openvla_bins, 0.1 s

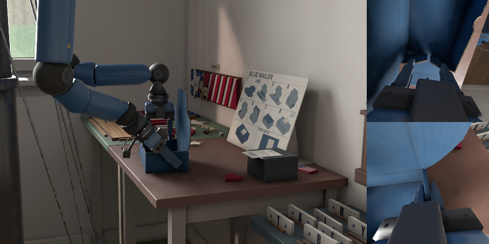R -23 127 1512, 71 69 17, 18 7 -98, 17. L -84 53 1701, 1 98 18, -99 3 -16, 62. Base. Camera 427, 0 -98 -18

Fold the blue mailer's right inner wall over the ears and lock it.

128 128 128 128 127 128 37 128 128 128 128 128 128 170 128 128 128
